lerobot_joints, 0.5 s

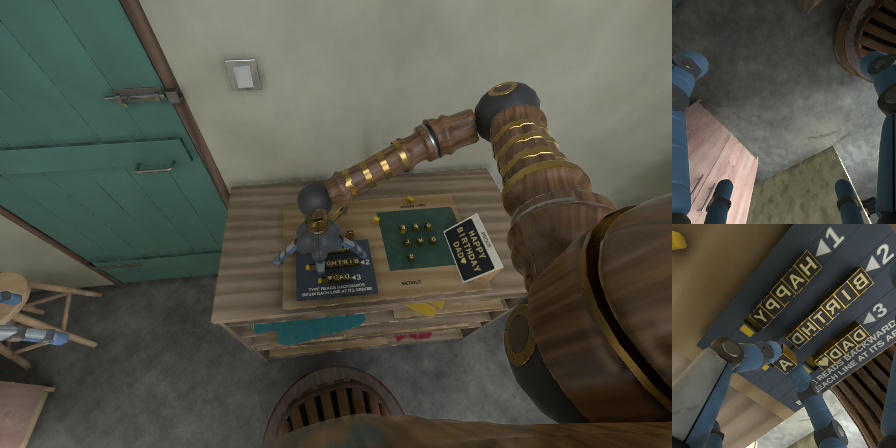R joints 34 85 -120 120 70 -67 -78, 506 -87 77, 0 0 -100, -98 20 0, 18, tips 0 -18 179, 131 0 168, 0 20 179, -134 0 167. L joints -72 -66 102 133 79 -115 110, 365 556 300, 0 0 -100, 0 -100 0, 195, tips 0 110 179, 110 0 179, 0 -110 179, -110 0 179. Torso joints 415. Base. Head -16 55. Camera 104 -17 849, 55 -16 -82, -28 -96 0
{"right_j1.pos": 34.4, "right_j2.pos": 85.2, "right_j3.pos": -119.8, "right_j4.pos": 119.5, "right_j5.pos": 69.7, "right_j6.pos": -67.2, "right_j7.pos": -77.7, "right_grip.pos": 9, "right_thumb_x.pos": 0.0, "right_thumb_y.pos": -18.0, "right_thumb_z.pos": 179.3, "right_index_x.pos": 131.3, "right_index_y.pos": 0.0, "right_index_z.pos": 168.0, "right_middle_x.pos": -0.2, "right_middle_y.pos": 19.7, "right_middle_z.pos": 179.2, "right_ring_x.pos": -134.4, "right_ring_y.pos": 0.0, "right_ring_z.pos": 167.3, "left_j1.pos": -72.3, "left_j2.pos": -65.8, "left_j3.pos": 102.3, "left_j4.pos": 132.9, "left_j5.pos": 79.3, "left_j6.pos": -114.9, "left_j7.pos": 110.1, "left_grip.pos": 100, "left_thumb_x.pos": 0.0, "left_thumb_y.pos": 109.8, "left_thumb_z.pos": 178.8, "left_index_x.pos": 109.8, "left_index_y.pos": 0.0, "left_index_z.pos": 178.8, "left_middle_x.pos": 0.0, "left_middle_y.pos": -109.8, "left_middle_z.pos": 178.8, "left_ring_x.pos": -109.8, "left_ring_y.pos": 0.0, "left_ring_z.pos": 178.8, "t1.pos": 415.1, "forward.pos": 0.0, "left.pos": 0.0, "turn_left.pos": 0.0, "pan.pos": -16.2, "tilt.pos": 55.0}

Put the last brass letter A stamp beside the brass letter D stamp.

{"right_j1.pos": 34.2, "right_j2.pos": 84.3, "right_j3.pos": -120.9, "right_j4.pos": 118.6, "right_j5.pos": 68.6, "right_j6.pos": -66.5, "right_j7.pos": -79.2, "right_grip.pos": 2, "right_thumb_x.pos": 0.0, "right_thumb_y.pos": -13.6, "right_thumb_z.pos": 177.4, "right_index_x.pos": 131.1, "right_index_y.pos": 0.0, "right_index_z.pos": 168.1, "right_middle_x.pos": -0.2, "right_middle_y.pos": 14.5, "right_middle_z.pos": 176.8, "right_ring_x.pos": -138.6, "right_ring_y.pos": 0.0, "right_ring_z.pos": 164.4, "left_j1.pos": -72.2, "left_j2.pos": -65.8, "left_j3.pos": 102.4, "left_j4.pos": 132.9, "left_j5.pos": 79.3, "left_j6.pos": -114.9, "left_j7.pos": 110.1, "left_grip.pos": 100, "left_thumb_x.pos": 0.0, "left_thumb_y.pos": 109.8, "left_thumb_z.pos": 178.8, "left_index_x.pos": 109.8, "left_index_y.pos": 0.0, "left_index_z.pos": 178.8, "left_middle_x.pos": 0.0, "left_middle_y.pos": -109.8, "left_middle_z.pos": 178.8, "left_ring_x.pos": -109.8, "left_ring_y.pos": 0.0, "left_ring_z.pos": 178.8, "t1.pos": 414.8, "forward.pos": 0.0, "left.pos": 0.0, "turn_left.pos": 0.0, "pan.pos": -16.0, "tilt.pos": 55.0}
